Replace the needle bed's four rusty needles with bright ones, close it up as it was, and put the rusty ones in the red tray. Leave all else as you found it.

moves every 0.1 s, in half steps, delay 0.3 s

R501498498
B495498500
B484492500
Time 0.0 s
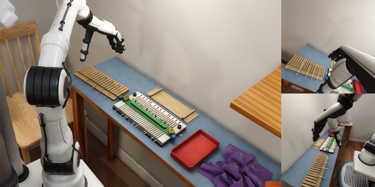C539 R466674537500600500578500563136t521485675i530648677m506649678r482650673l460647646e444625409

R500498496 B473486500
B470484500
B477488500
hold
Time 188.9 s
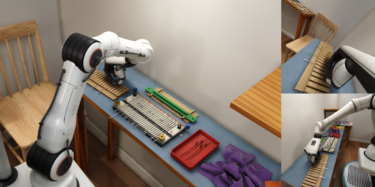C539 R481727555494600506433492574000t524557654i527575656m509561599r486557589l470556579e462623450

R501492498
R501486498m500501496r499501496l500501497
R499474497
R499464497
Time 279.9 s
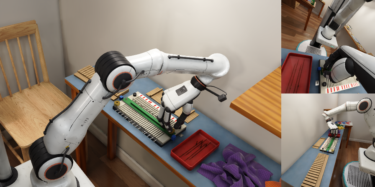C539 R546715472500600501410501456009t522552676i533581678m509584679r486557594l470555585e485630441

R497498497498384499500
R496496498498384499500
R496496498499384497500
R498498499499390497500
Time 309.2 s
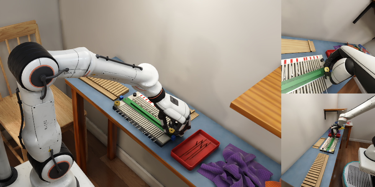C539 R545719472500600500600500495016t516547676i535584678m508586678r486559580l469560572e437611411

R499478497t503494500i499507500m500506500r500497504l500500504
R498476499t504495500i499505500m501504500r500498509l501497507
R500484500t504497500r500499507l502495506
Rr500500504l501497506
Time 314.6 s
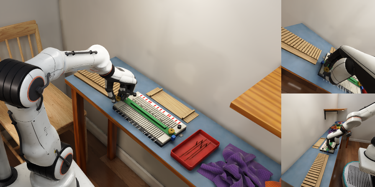C539 R489714512500600499570500571017t522547676i534586678m509585678r486559582l469559574e432613397

R518500514502466501500r499501499
R517502512502468501500
R516502513502466501500
R516502513502464501500
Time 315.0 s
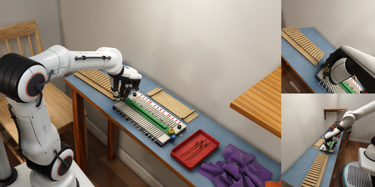C539 R493714516500600499548501588017t522547676i534586678m509585678r486560580l469559573e433612403

R516502513502466501500
R514502513502470501500
R511500509502478501500
R507500503502490501500
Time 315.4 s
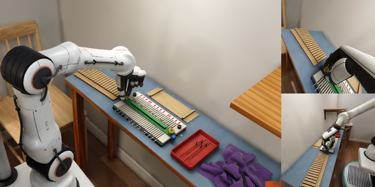C539 R496715519500600499524500597017t522547676i534586678m509585678r486561580l469559572e437611410

hold
hold
hold
hold
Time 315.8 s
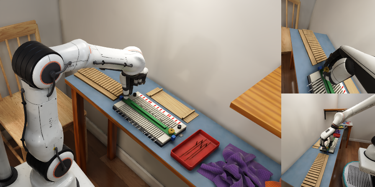C539 R499715521500600500510500599017t522547676i534586678m509585678r486561580l469559572e440611414

R499502497
R499506497
R501508498500502500500
R501508498500504500500
R500508500500506500500
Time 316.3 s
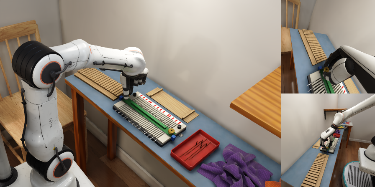C539 R498716521500600500511500599017t522547676i534586678m509585678r486561580l469559572e440611414

R498508499500508500500
R499508497500514500500
R501506498501520498500
R501504498499526497500
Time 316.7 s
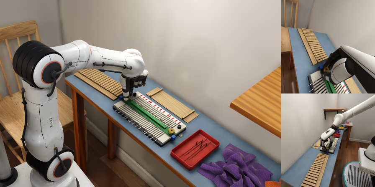C539 R498718521500600500514500599017t522546676i534586678m509585678r486561580l469559572e440611414

R499504497498530499500
R499502497500532500500
R501502498500530500500
R500502500501518498500
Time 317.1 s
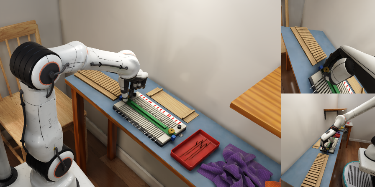C539 R498719521500600500531500595017t522546676i534586678m509584678r486561580l469559572e438611411

hold
hold
hold
R501502498t500504499i500499499m500499499
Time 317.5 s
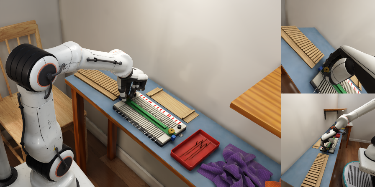C539 R498719521500600501547499588017t521546676i534585678m509584678r486561580l469559572e437611409

Rt499500500i500500501m500499500
Rt500499500i500501500m500501500
R501500498t500498500i500502500m500502500
R501492498t500498500i500502499m500503500
R501482498t500497500i500503500m500503500
R501474498i500504500m500505500r500499501l500499501
R501474498m500505500r500499502l501497504
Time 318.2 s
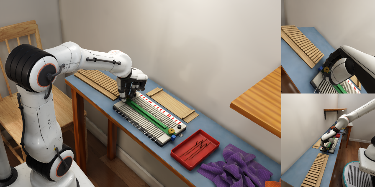C539 R498719521500600500547499588022t521544677i534588678m509586678r486561580l469559572e437611409

R501484498r500497509l501498504
Ri500501500r500500507l501498508
R500498500r500499504
Rr500500503l500499503
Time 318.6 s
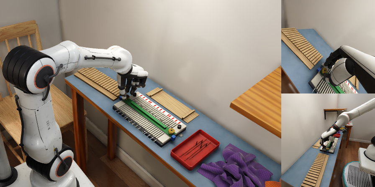C539 R498714521500600501547499588029t521541677i534591678m509592678r486559583l469557576e436612408

R499500497499502502500t500503500i500498500m500498500r500498506l501499504
R499500497499516502500t500509500i500492500m500492500
R499498497500530500500t500501500i499500500m500499500l501500503
R498498499498534499500t501505499i499498500m500498500r500500499l500501499
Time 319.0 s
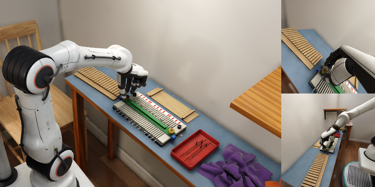C539 R498714521500600500547500588029t521542677i534592678m509592678r486558590l469555582e436612408

R498498499498538499500t500503500i500497500m500497500r500500501l500501500
R500498500501540498500t500504500i500496500
R500498500501542498500t500503500i500495500m500495500r500500501l501500501
R498500499498548499500t500501500i500499500m500499500
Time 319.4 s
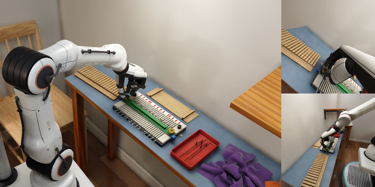C539 R498714520499600500568501574018t521548676i533588678m509588678r486557593l469556583e436612407

R498498499498542499500t501504499i500498499m500498499r500501497l501500498
R500498500499522497500t500499500i501500500m499500500r500500499l500499500
Rt500502500i500498500m500498500r500500499l500500499
Rt500505498i499497499m500497499r500501496l500501497
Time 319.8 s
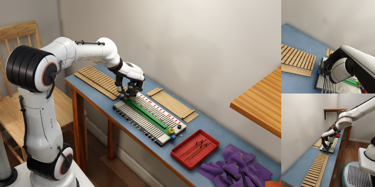C539 R498714521499600500588500548011t521551676i533583678m509584678r486557594l470556584e438611410

R501500498500500500500t500506498i499497499r500500496l501501496
Rt500498500i500501500m500501500r500500502l500500502
Rt500499501i500501501m500500501r500500503l500499503
R499504497t500502500i500499500m500499500r500501498l500500498
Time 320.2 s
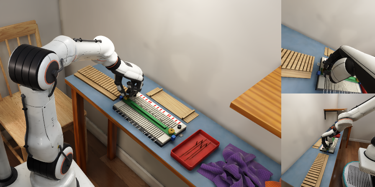C539 R498714521500600500589500545004t522555675i533580677m509581677r486558590l470557581e438611410

R499516497r500500496l501501496
R501520498500518500500t500497501i501500500m500501500r500500502l501500502
R498512499499554502500t500498501i500501500m500501501l500499504
R496510498499580502500t500501500i500499500m500500501r500501500l500500501
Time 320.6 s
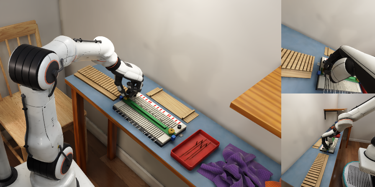C539 R498716521500600500589500546002t522556675i533580677m509580676r486558589l470556580e438611411

R496510498498592499500t500503499r500500496l501501496
R498510499497598501500
R498510499499602502500m500499501r500500496l501501496
R497510501499606502500r500500496l500501497
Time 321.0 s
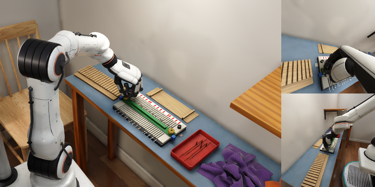C539 R498716521501600501600499494002t522556675i533580677m509579676r486558590l470556582e442612424

R497510501497610503500r500501496l500501497
R499510502498614504500r499501496l500501497
R499510502499618502500r499501496l500501497
R501510503499616502500r499501496l500501497
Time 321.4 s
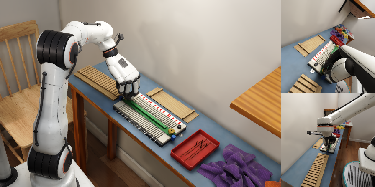C539 R498716521501600501565500424001t521557675i533579677m509578675r486558586l470557577e447619447

R502510501501616503500l500501497
R502510501501614503500r500502498
R503508499501610503500
R503508499501602503500r500502499
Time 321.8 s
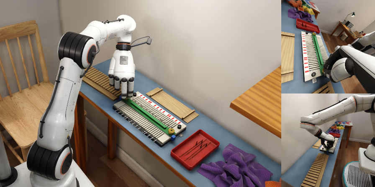C539 R498716521501600500481500402000t522557675i533579677m509577675r486559581l469559573e459629462

R503506499502592501500
R503498499502560501500
R501488498504518502500
R501488498504470502500m500501501
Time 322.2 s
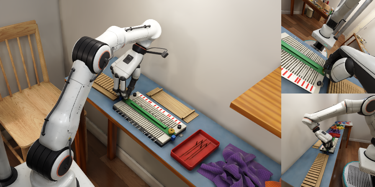C539 R498716521501600499418500443000t522557675i533579677m509577675r486561580l469559572e468631460

R499492497502430501500t500494502i501502501m500504501r500497511l502497510
R496498498500410500500r500497509l501497508
R496498498499396497500i500502501m500503501
R496498498499384497500r500500503l500499502
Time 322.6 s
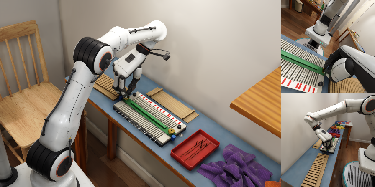C539 R498715521500600501428500430001t522557675i533580677m509579677r486560582l469558574e467631460

R497498497498384499500r500500503l500500502
R497498497498382499500r500500503l500500502
R499496497499382497500r500500503l501500503
R499496497499384497500l501500502
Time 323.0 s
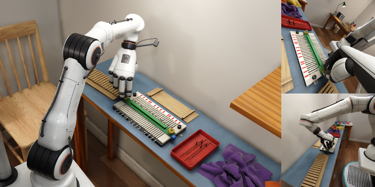C539 R498715521499600501503501400008t522552676i533582678m509582678r486558590l469556581e456627460

R498496495501386498500r500499502l501500502
R498496495501390498500l500500501
R499496497501396498500
R499496497503396499500
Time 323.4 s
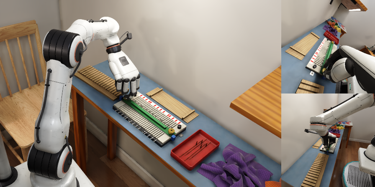C539 R498715521499600500580501439008t522552676i533582678m509582678r486558593l470556584e446617442

R500496496504400500500
R500498496504406500500
R500502496503424499500
R500510496503462499500
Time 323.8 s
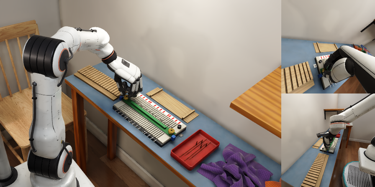C539 R498715521499600499599501512008t522552676i533582678m509582678r486557594l470556585e441612420

R501516498504508500500
R498514499503554499500
R496512498500580500500
R496512498499594502500m500502503
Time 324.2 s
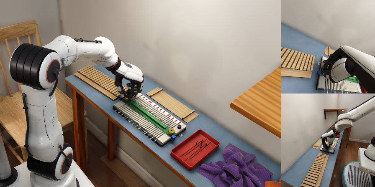C539 R498716521500600500591500541007t522552676i533582678m509580676r486557594l470556585e439611412

R497512501499600502500t500499500
R497512501497604501500m501503503
R496512500497608503500m501503503
R497512501498610504500m501503503
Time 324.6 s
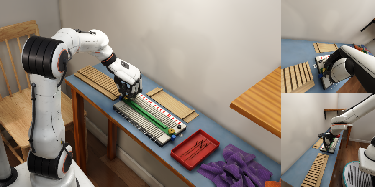C539 R498716521501600501597500475007t521552676i533582678m509580676r486557594l470556585e443613430

R499512502499614502500m500503503
R499514502499618502500m500503503
R499514502500618504500
R500514500503616503500
